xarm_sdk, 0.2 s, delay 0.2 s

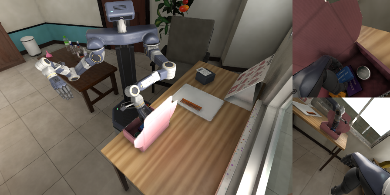R 351 -420 933, 13 11 -98, 76 63 17, 84, tips 15 -3 124, 21 96 126, 4 96 125, -12 98 122, -27 97 106. L 635 76 851, 0 0 -100, -78 -63 0, 37, tips 14 -18 124, 21 -71 126, 4 -70 126, -12 -69 122, -27 -66 109. Base. Camera 1174 13 1621, -71 9 -70, 15 99 -2
right.set_servo_cartesian([350.9, -420.0, 932.6, 170.0, -0.2, 130.0])
right.set_gripper_position(746)
right.move_thumb(15.4, -2.9, 124.4)
right.move_index(20.5, 96.3, 125.9)
right.move_middle(4.1, 96.4, 125.4)
right.move_ring(-12.4, 97.5, 121.7)
right.move_little(-27.2, 96.5, 106.3)
left.set_servo_cartesian([635.3, 75.7, 851.2, 179.9, 0.1, -51.0])
left.set_gripper_position(327)
left.move_thumb(14.0, -18.4, 124.3)
left.move_index(20.8, -70.6, 125.6)
left.move_middle(3.8, -70.1, 125.7)
left.move_ring(-12.3, -69.0, 121.5)
left.move_little(-27.4, -66.4, 109.0)
base.move(0.0, 0.0, 0.0)

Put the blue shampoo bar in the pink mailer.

right.set_servo_cartesian([350.8, -420.2, 932.4, 170.0, -0.3, 130.0])
right.set_gripper_position(742)
right.move_thumb(14.9, -2.4, 124.5)
right.move_middle(3.7, 96.2, 125.0)
right.move_ring(-12.4, 97.5, 121.9)
right.move_little(-27.5, 97.9, 105.7)
left.set_servo_cartesian([635.4, 74.7, 818.7, 180.0, 0.0, -51.1])
left.set_gripper_position(195)
left.move_thumb(15.0, -38.4, 120.3)
left.move_index(20.6, -60.4, 123.5)
left.move_middle(4.0, -64.4, 124.2)
left.move_ring(-12.5, -65.9, 121.3)
left.move_little(-27.4, -66.3, 109.0)
base.move(0.0, -0.1, 0.0)
